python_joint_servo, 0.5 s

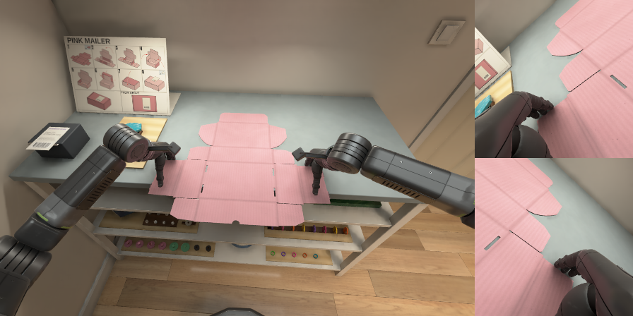R joints 66 49 -78 104 42 -69 62, 516 -218 877, -5 0 -100, 100 -3 -5, 96, tips 15 -12 123, 21 106 124, 4 107 126, -13 107 122, -28 104 102. L joints 38 39 -33 100 35 -79 31, 528 251 878, -6 0 -100, -100 3 6, 96, tips 15 12 123, 21 -106 124, 4 -107 125, -13 -107 122, -28 -104 102. Torso joints 317. Base. Head 2 45. Camera 85 3 1409, 69 3 -73, 4 -100 0
right.servo_j([1.151, 0.860, -1.362, 1.813, 0.739, -1.198, 1.080])
right.gripper.move(0.096)
right.move_thumb(0.015, -0.012, 0.123)
right.move_index(0.021, 0.106, 0.124)
right.move_middle(0.004, 0.107, 0.126)
right.move_ring(-0.013, 0.107, 0.122)
right.move_little(-0.028, 0.104, 0.102)
left.servo_j([0.656, 0.677, -0.585, 1.742, 0.604, -1.387, 0.540])
left.gripper.move(0.096)
left.move_thumb(0.015, 0.012, 0.123)
left.move_index(0.021, -0.106, 0.124)
left.move_middle(0.004, -0.107, 0.125)
left.move_ring(-0.013, -0.107, 0.122)
left.move_little(-0.028, -0.104, 0.102)
torso.move(0.317)
base.move(0.000, 0.000, 0.000)
head.move(0.036, 0.786)

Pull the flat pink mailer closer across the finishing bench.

right.servo_j([1.216, 0.860, -1.322, 1.742, 0.922, -1.195, 1.044])
right.move_middle(0.004, 0.104, 0.126)
left.servo_j([0.705, 0.681, -0.565, 1.797, 0.674, -1.434, 0.501])
left.move_middle(0.004, -0.104, 0.126)
head.move(0.034, 0.784)
